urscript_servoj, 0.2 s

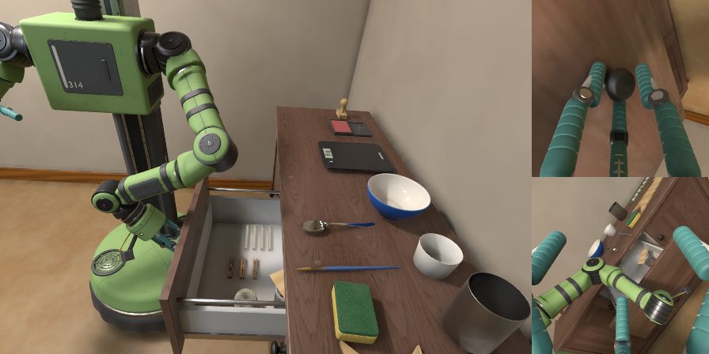R joints 27 32 -10 143 -108 59 16, 414 -27 503, 45 89 -8, 85 -45 -28, 102. L joints 58 32 -104 105 -132 112 84, 350 250 85, 0 67 -75, 1 -75 -67, 34. Torso joints 636. Camera 896 448 727, -81 3 -58, -1 100 6
servoj([0.4636, 0.5595, -0.1810, 2.4879, -1.8871, 1.0369, 0.2812]) # right
rq_move(0) # right
servoj([1.0079, 0.5519, -1.8096, 1.8256, -2.2952, 1.9466, 1.4615]) # left
rq_move(170) # left
set_torso([0.636])

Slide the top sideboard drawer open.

servoj([0.4582, 0.5623, -0.1756, 2.4878, -1.8802, 1.0338, 0.2754]) # right
servoj([1.0521, 0.4124, -1.8656, 1.7679, -2.1981, 1.9322, 1.5359]) # left
rq_move(194) # left
